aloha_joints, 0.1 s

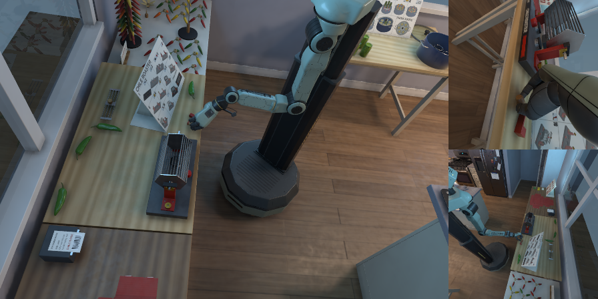R joints 46 -9 109 20 -53 -74, 446 -315 19, 13 -56 -82, 98 19 3, 3, tips 19 41 148, 22 74 150, 8 52 86, -13 49 77. Torso joints 687. Base. Camera 1278 371 1352, -51 -29 -81, -66 74 15
[0.806, -0.161, 1.904, 0.351, -0.928, -1.294, 0.03, 0.019, 0.041, 0.148, 0.022, 0.074, 0.150, 0.008, 0.052, 0.086, -0.013, 0.049, 0.077, 0.687, 0.000, 0.000, 0.000]

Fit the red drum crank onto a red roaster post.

[0.802, -0.152, 1.957, 0.319, -0.990, -1.240, 0.00, 0.023, 0.071, 0.136, 0.027, 0.043, 0.137, 0.008, 0.052, 0.082, -0.013, 0.049, 0.074, 0.687, 0.000, 0.000, -0.001]
